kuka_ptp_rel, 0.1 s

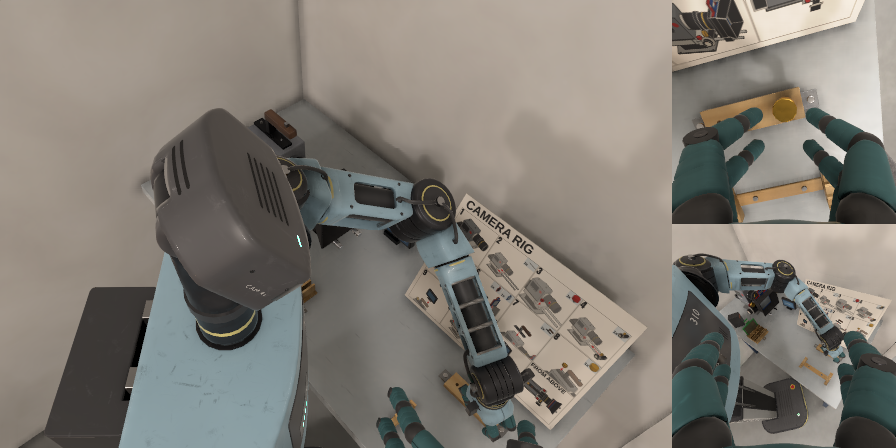R joints 47 60 -1 138 129 -81 95, 281 -107 587, 4 84 -54, 96 -18 -22, 112, tips 19 -66 131, 19 66 131, -19 66 131, -19 -66 131. L joints 66 20 -108 79 -122 62 9, 466 90 53, 16 8 -98, 43 -90 0, 40, tips 19 28 131, 19 -28 131, -19 -28 131, -19 28 132. Torso joints 917. Base. Camera 161 -267 1113, 1 62 -78, 100 -1 0

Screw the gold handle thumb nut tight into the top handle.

L: PTP_REL {A1 -0.53, A2 -0.40, A3 -0.11, A4 -0.99, A5 -0.16, A6 -0.55, A7 -0.21}
